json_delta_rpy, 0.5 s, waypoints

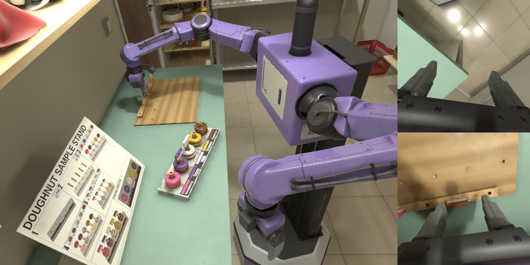R 612 -423 94, -1 1 -100, 23 97 1, 64. L 334 440 171, 0 0 -100, -34 94 0, 94. Base. Camera 472 741 780, -7 -76 -65, -98 18 -10

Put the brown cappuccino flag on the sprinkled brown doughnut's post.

{"right": {"position": {"x": 9.7, "y": -21.0, "z": -18.8}, "rotation": {"roll": -0.8, "pitch": -0.2, "yaw": 0.8}}, "left": {"position": {"x": 0.1, "y": 0.3, "z": -0.2}}, "base": {"forward": 0.0, "left": 0.1, "turn_left": 0.0}}
